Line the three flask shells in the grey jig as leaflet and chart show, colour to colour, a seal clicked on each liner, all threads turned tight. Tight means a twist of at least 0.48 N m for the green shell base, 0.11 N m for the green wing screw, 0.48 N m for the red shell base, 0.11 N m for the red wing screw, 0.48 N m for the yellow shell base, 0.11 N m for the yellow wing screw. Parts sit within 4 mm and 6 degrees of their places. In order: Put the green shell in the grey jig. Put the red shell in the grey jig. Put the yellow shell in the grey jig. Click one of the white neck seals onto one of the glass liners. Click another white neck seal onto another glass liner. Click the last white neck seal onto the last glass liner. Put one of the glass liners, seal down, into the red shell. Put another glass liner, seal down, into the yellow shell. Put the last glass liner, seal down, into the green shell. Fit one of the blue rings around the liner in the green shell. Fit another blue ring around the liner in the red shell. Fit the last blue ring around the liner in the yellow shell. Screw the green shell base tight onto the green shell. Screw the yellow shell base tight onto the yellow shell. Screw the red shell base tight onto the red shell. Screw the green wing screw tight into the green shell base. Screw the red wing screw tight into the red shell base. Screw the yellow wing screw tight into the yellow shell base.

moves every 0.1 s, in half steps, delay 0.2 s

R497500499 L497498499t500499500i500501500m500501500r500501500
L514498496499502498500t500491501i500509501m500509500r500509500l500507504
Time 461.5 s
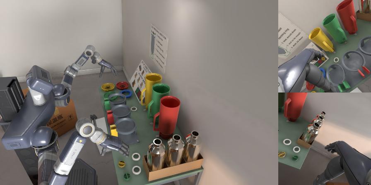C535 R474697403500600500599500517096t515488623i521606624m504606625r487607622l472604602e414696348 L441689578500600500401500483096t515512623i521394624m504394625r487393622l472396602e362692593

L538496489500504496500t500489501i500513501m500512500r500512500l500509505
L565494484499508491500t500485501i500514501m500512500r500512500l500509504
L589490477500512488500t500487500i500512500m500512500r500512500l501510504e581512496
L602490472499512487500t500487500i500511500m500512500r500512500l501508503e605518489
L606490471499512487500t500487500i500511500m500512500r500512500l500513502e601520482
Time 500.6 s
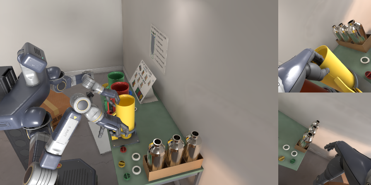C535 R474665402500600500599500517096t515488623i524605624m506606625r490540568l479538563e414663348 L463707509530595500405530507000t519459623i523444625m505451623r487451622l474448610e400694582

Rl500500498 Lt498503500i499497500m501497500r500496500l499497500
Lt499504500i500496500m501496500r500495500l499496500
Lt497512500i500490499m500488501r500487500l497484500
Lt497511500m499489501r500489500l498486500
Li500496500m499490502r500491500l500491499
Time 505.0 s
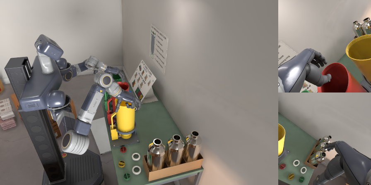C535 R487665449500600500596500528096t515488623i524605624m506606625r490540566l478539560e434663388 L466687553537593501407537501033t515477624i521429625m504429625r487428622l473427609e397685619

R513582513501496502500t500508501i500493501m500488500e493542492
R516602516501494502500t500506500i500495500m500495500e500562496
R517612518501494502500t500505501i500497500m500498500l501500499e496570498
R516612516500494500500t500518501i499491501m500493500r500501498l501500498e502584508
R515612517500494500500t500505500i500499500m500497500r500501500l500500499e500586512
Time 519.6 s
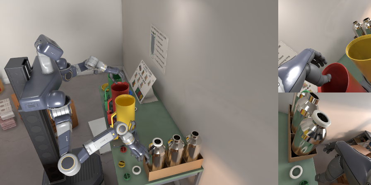C535 R504742427500600501590501456078t515501625i524593625m507593626r490540566l478540559e421703388 L466687553537593501407537501033t515477624i521429625m504429625r487428622l473427609e397685619

R486612539499524498500e508556544
R496608533497520499500
R501588521498512501500
R501566513500506500500
R501534506
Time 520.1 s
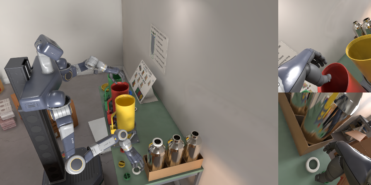C535 R500772437499600500577501436078t515501625i524593625m507594626r490540566l478540559e422719399 L466687553537593501407537501033t515477624i521429625m504429625r487428622l473427609e397685619

R498510501499502498500
R499498498
hold
hold
R498498501
hold
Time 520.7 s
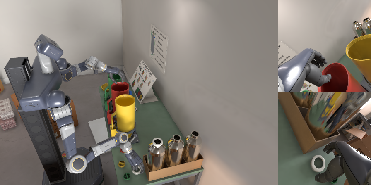C535 R501779438500600500575500434078t515501625i524593625m507594626r490540566l478540559e422723403 L466687553537593501407537501033t515477624i521429625m504429625r487428622l473427609e397685619

R500496500
hold
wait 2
R498514501
R499528503e502502503
R499534503
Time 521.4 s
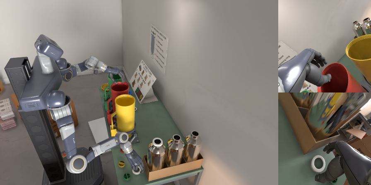C535 R501779438500600500575500434078t515501625i524593625m507594626r490540566l478540559e422723403 L466687553537593501407537501033t515477624i521429625m504429625r487428622l473427609e397685619

R497530499
R497518499
hold
R498500501
Rt500503500i500496500m500496500
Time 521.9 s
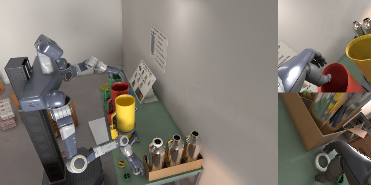C535 R501786438500600500575500434078t515501625i524593625m507593626r490540566l478540559e421724404 L466687553537593501407537501033t515477624i521429625m504429625r487428622l473427609e397685619

Rt500511500i500488500m500488500
R498500501501498502500
Rt500510500i500489500m500488500
Rt500509500i500495500m500495500
R499500498t500498500i500500499m500495500
Rt501505499i499496499m500497499
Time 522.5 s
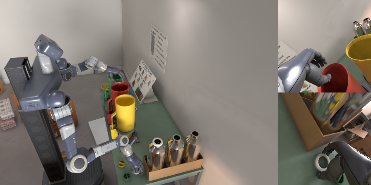C535 R501786438499600500576500435055t515511625i524581626m507581625r490540566l478540559e422724404 L466687553537593501407537501033t515477624i521429625m504429625r487428622l473427609e397685619

Rt502523496i499487498m499489497r500500498l501500498
Rt504541489i498479497m499482495r500500497
Rt504544487i498478496m499480494l501500497
Rt504545485i498475495m500477493r500500497
Rt503543487r500500497l500500498
Rt502538489i498478496m500480495l500500498
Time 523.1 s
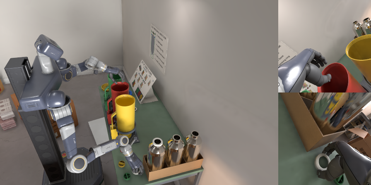C535 R501786438499600500576501435050t515514624i524579625m506579625r490540563l479540557e422724404 L466687553537593501407537501033t515477624i521429625m504429625r487428622l473427609e397685619

Rt502532492i498483497m500484496r500500497l500500498
Rt501524495i498488498m500488497l500501498
Rt501517497i498491499m500491498r499501497l500501498
Rt501513498i498493499m500493499l500501498
Rt501511499i499495499m500495499l500501498
R499500498t501513499i499493499m500494499r500501499
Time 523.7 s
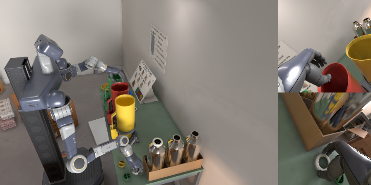C535 R501786438499600500576501435050t514512624i525578625m506578625r490540559l479540553e422724404 L466687553537593501407537501033t515477624i521429625m504429625r487428622l473427609e397685619

Rt502522497i499490499m500491498r500502499
Rt503533494i498485498m500486497
Rt503538490i498482496m500483495
Ri498481496m500482495
R497484499500502500500t503533492i498483497m500483496
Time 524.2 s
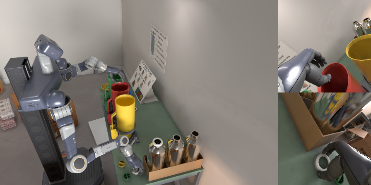C535 R501786438499600500576500435050t515513624i524578625m506578625r490543557l478541551e422724404 L465687553537593501407537501033t515477624i521429625m504429625r487428622l473427609e397685619

R494454501499502498500t502531493i497484497m500484496r500501499
R492422510t502527495i497486498m500486497e511482487
R488398523499502498500t502522496i498488498m500489497e524476490
R489388539498500497500t501517498i498490499m500491498l500500499e540476501
R494388552496498498500t501514498i499492499m500492498e557474513
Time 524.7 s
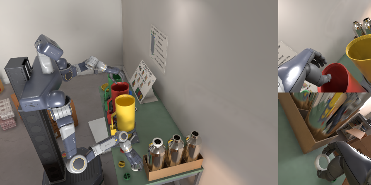C535 R500774439501600500575499434050t515513624i524578625m507578625r490543556l478541551e422722402 L466687553537593501407537501033t515477624i521429625m504429625r487428622l473427609e397685619

R507390559496496498500e573468524
R518392561498496497500t501519498i499490499m500491498e582460532
R534396557497496495500t502527496i498487498m500488497e584452539
R551398546497496495500t502531494i498485497m500486496e581444542
R565402536497496495500m500485496e573438540
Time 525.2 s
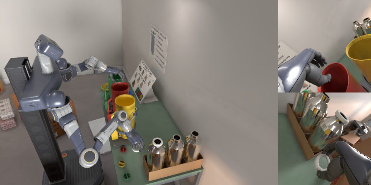C535 R502744454504600497577495436051t515512624i524578625m507578625r490543556l478541550e438714406 L466687553537593501407537501033t515477624i521429625m504429625r487428622l473427609e397685619

R577408524496498493500t502530494e563436539
R587414509496498493500t502528494m500486496e551436535
R592420494496500493500e541436529
R595426480495500491500t502527495i498487498m500487497
R595432469494500490500t502526495m500488497
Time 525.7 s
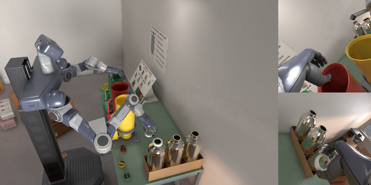C535 R523719460509599493578489438050t515513624i524577625m507578625r490543556l478541550e456697416 L466687553537593501407537501033t515477624i521429625m504429625r487428622l473427609e397685619

R595438457492502491500t502525496i498488498
R596444450491502489500t502523496m500489497
R585454452491500489500t502522496i498489498
R564464459494500490500t502522497e508468514
R539478472495500491500
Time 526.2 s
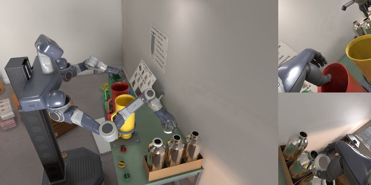C535 R550702450516598487576479438050t515512624i524577625m507578625r490543556l478541550e464682424 L466687553537593501407537501033t515477624i521429625m504429625r487428622l473427609e397685619

R514490485t502526495i498487498m500488497
R501498495t502528495
Rt502530494i498486498m500487497
hold
Rt501528495
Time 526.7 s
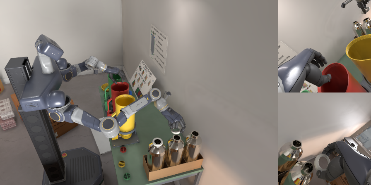C535 R558698446520597484575475439050t515512624i524577625m507577625r490543556l478541550e465677426 L466687553537593501407537501033t515477624i521429625m504429625r487428622l473427609e397685619

R497502499t501526495i498486498
R500516504
R502534511t502524496i498488498m500488497
R505546516t502523496m500489497
R505548516i498489498
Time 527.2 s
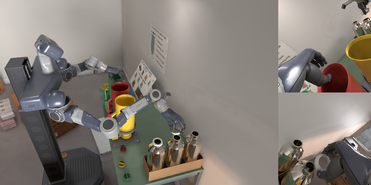C535 R558701446520597484575474439050t515512624i524577626m507578625r490543556l478541550e465678426 L465687553537593501407537501033t515477624i521429625m504429625r487428622l473427609e397685619

R504542514t501522496
R502534511
R500524504t501524496i498488498
R502518499t502527495i498487498m500488497
R503510493t502528495
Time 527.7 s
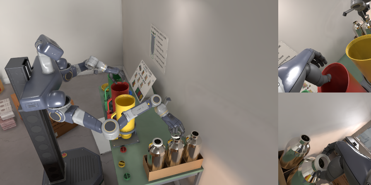C535 R560712450520597484575474439050t515512624i524577625m507577625r490543556l478541550e465684429 L466687553537593501407537501033t515477624i521429625m504429625r487428622l473427609e397685619

R505504492
R507500491
R508500493501500502500
R506502494508502509500t501526496e505482513
R504502495515500517500
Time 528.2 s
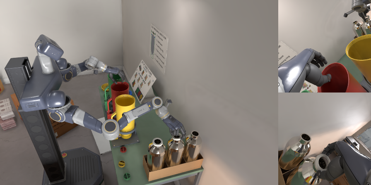C535 R561715448520597484575475439050t515512624i524577626m507578625r490543556l478541550e465685430 L466687553537593501407537501033t515477624i521429625m504429625r487428622l473427609e397685619

R502502496518500522500
R501506497519500524500
R497506499515500517500t502525496i498488498m500489497
R494504501508500509500
R494502501
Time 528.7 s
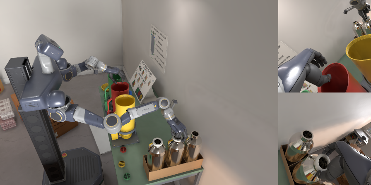C535 R562716448502600498577497436050t515512624i524577626m507578625r490543556l478541550e468680435 L466687553537593501407537501033t515477624i521429625m504429625r487428622l473427609e397685619

R496502500
hold
hold
R497512499t503538490i498482496m500483495r500500501l501500501
R497520499t504547485i498477494m499478493
R497528499t505547484i498477494
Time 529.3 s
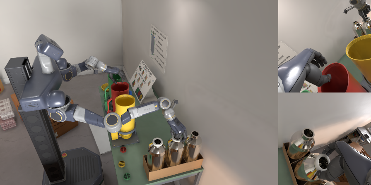C535 R562717448500600500577500437050t515512624i524577625m507578625r490543556l478541550e468679436 L465687553537593501407537501033t515477624i521429625m504429625r487428622l473427609e397685619

R497536499t505547484i497476494m499477493r500500499
R496536498m500477492
R498534497
Rt504543486i498478495m500478493
Rt504541488i498479495m500480494
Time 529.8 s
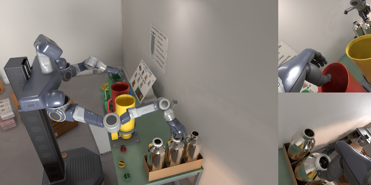C535 R562718449501600499577499437049t515513624i524576625m506577625r490543556l479541551e468680437 L465687554537593501407537501033t515477624i521429625m504429625r487428622l473427609e397685619

R496530498t502531493i498485497m500485496
R496518498t501511499i499495499m500495499
R498504497t500499500i499501500m500500501
R498498497t500501500
R496490498t500507500m500501500r500497510l500498508
R495484499t501510500i499499500m500499500r500497509l500498507
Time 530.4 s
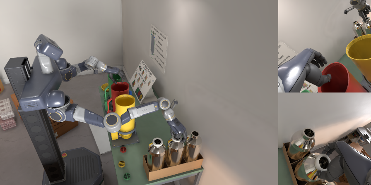C535 R562718448500600499577500437051t515511624i525577625m506578625r490543556l479541551e468680437 L466687554537593501407537501033t515477624i521429625m504429625r487428622l473427609e397685619

R496482500i499498500r500498506l500499505
R496484500t500507500
Rr500500499l501500499
hold
Ri500499500m500497499r500501499
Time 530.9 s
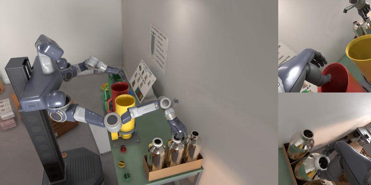C535 R562715448500600500577500437050t515515625i524578625m506581626r490540564l478540558e468679437 L466687553537593501407537501033t515477624i521429625m504429625r487428622l473427609e397685619

Rl500500499
hold
R496484500t500501500m500499500
R493452500502498499500t500499500m500501500r500499500l500500501
R482440506501492497500t500495500i500504500m500505500r500499501
R463454515499488498500t500486500i500513500m500513500r500500502l500500502
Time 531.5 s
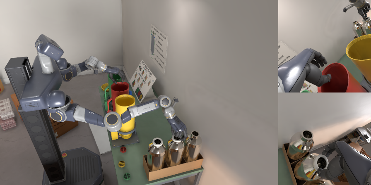C535 R561713448499600500577500437044t515518625i524577625m506578625r490541563l479540556e468678437 L466687553537593501407537501033t515477624i521429625m504429625r487428622l473427609e397685619

R439478527498484501500t500484500i500516500m500514500r500500502e485514451
R419498539499476503500r500500502
R400514548498472504500l500500501
R391520551498470504500
R386522551499470503500e473544458
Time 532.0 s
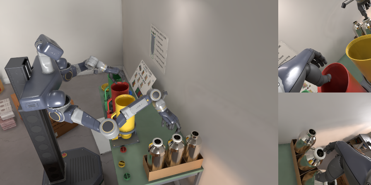C535 R547705455500600499587499450076t515501625i524592625m506593625r490540565l479539558e465680425 L466687553537593501407537501033t515477624i521429625m504429625r487428622l473427609e397685619

R384524551499470503500e473536463
R383524549499470503500
R383524549499470503500
R384524548499470503500
R383524546499470503500e483528491
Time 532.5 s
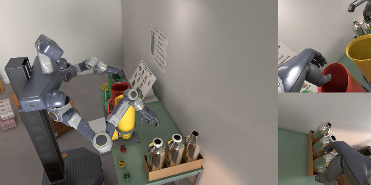C535 R516711469500600497597499476078t515500625i524593625m506593625r490540566l478539559e457692414 L465687553537593501407537501033t515477624i521429625m504429625r487428622l473427609e397685619

R395520542499474503500e490502487
R417516533499480503500e498474480
R445510521499486503500e501466483
R475506508e500482488
R494502501501498502500
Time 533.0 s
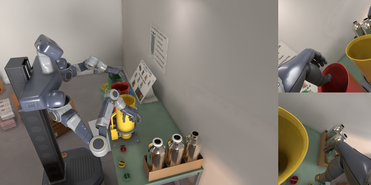C535 R490716480501600496600499499078t515500625i524593625m506593625r490540566l478539559e453695410 L465687553537593501407537501033t515477624i521429625m504429625r487428622l473427609e397685619

R498500501
hold
hold
hold
R497490499e501492502 L497490499e500492500
R499474498e500476500 L497476499e500476500
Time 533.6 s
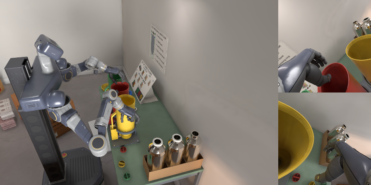C535 R488717480500600496600500501078t515500625i524593625m506593625r490540566l478539559e453693409 L466687553537593501407537501033t515477624i521429625m504429625r487428622l473427609e397685619

R500458500e501462502 L497460499e502462499
R497450499e504454502 L497450499e503454498
R497452499e504456502 L498450501e504456500
R497460499e501464502 L498460501e502464499
R498464501e501464502 L499464498e500466500
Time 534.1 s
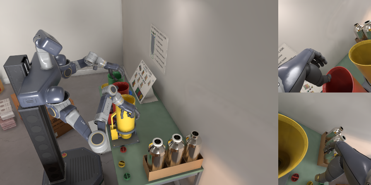C535 R488708480500600496600500501078t515500625i524593625m506593625r490540566l478539559e453685409 L465678553537593501407537501033t515477624i521429625m504429625r487428622l473427609e397677619

R498466501e498464501 L497466499e499466498
R497476499e496472498 L497476499e496474500
hold
hold
hold
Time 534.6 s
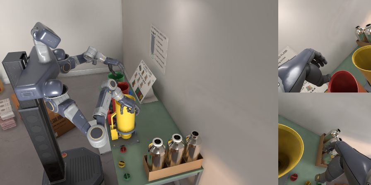C535 R488699480500600496600500501078t515500625i524593625m506593625r490540566l478539559e453676409 L465669553537593501407537501033t515477624i521429625m504429625r487428622l473427609e397668619

hold
hold
B502499502
B508496507
B517493515
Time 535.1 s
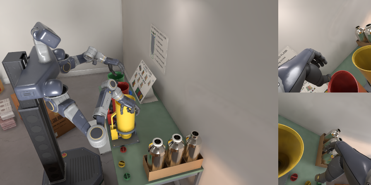C535 R488700480500600496600500501078t515500625i524593625m506593625r490540566l478539559e453676409 L466670553537593501407537501033t515477624i521429625m504429625r487428622l473427609e397668619

B526489523
B535485531
B543482537
B548480542
B552478546
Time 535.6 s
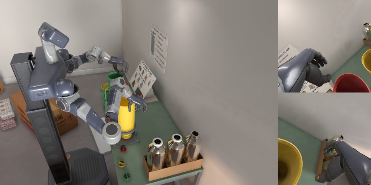C535 R503699490500600496600500509078t515500625i524593625m506593625r490540566l478539559e471676414 L475669561537593504407537494033t515477624i521429625m504429625r487428622l473427609e400668620

B555477548
R497498499 B555477548
B554478547
B552479546
B548481542
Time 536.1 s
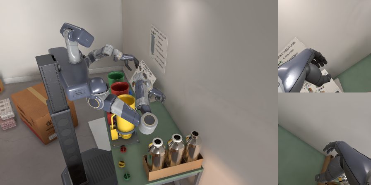C535 R534700513501600497596500526078t515500625i524593625m506593625r490540566l478539559e514675432 L494670577535593510410537477033t515477624i521429625m504429625r487428622l473427609e409668623

B541483536
B534486530
B525489523
B516493514
B507497506
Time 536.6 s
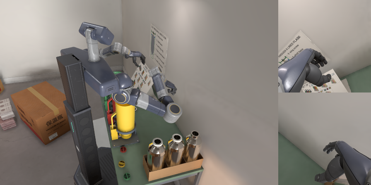C535 R555700535501600497592500540078t515500625i524593625m506593625r490540566l478539559e548675454 L506670594533593515414537465033t515477624i521429625m504429625r487428622l473427609e416667627

hold
hold
hold
hold
hold
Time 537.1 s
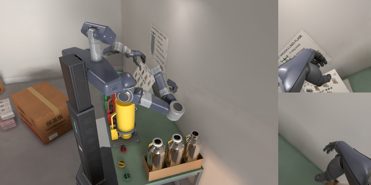C535 R556699538502600497591500541078t515500625i524593625m506593625r490540566l478539559e554675458 L506669596534593516415537464033t515477624i521429625m504429625r487428622l473427609e417667628

hold
hold
hold
R481514516499484503500
R464534538499464505500
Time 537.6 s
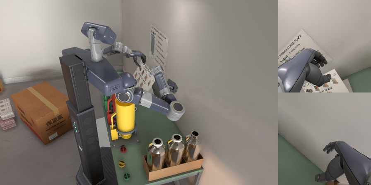C535 R557700538501600497591500541078t515500625i524593625m506593625r490540566l478539559e554675458 L506670596533593516415537463033t515477624i521429625m504429625r487428622l473427609e417667628

R449550556499448510500
R439560566498440513500e494528522
R433566570497434511500e496526528
R431566571499434510500e493530535
R431568571502434511500e490530538
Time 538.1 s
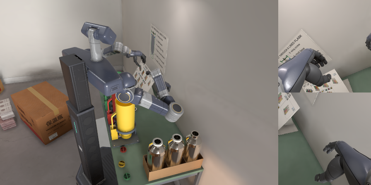C535 R545712552495600494566508575078t515500625i524593625m506593625r490540566l478539559e553681462 L506670596533593516415537463033t515477624i521429625m504429625r487428622l473427609e417668628

R430572570503434510500e490528541
R429572568504436507500e489528548
R428572566506436506500e488526554
R427574562508438505500e484526559
R426574560508440502500e478526564
